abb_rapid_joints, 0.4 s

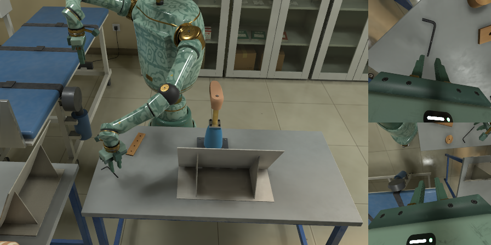R joints 124 13 -104 83 150 -103 130, 487 -31 1148, 1 2 -100, 54 84 2, 26. L joints 71 33 -89 52 103 -79 -45, 568 317 777, 0 0 -100, -100 -3 0, 27. Torso joints 343. Base. Camera 1002 1300 1868, -51 -60 -62, -77 64 1
T_ROB_R: MoveAbsJ [124.3,13.2,-104.4,82.7,149.8,-103.2,130.2], vmax, fine, tool0;
T_ROB_R: g_MoveTo 25.6;
T_ROB_L: MoveAbsJ [71.4,32.7,-89.4,52.3,103.1,-79.1,-44.5], vmax, fine, tool0;
T_ROB_L: g_MoveTo 26.6;
Set_torso [343.1];
Set_base [0.0,0.0,0.0];

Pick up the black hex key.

T_ROB_R: MoveAbsJ [124.4,13.2,-104.4,82.6,149.9,-103.2,130.2], vmax, fine, tool0;
T_ROB_L: MoveAbsJ [70.8,32.1,-89.6,51.3,102.5,-77.8,-44.7], vmax, fine, tool0;
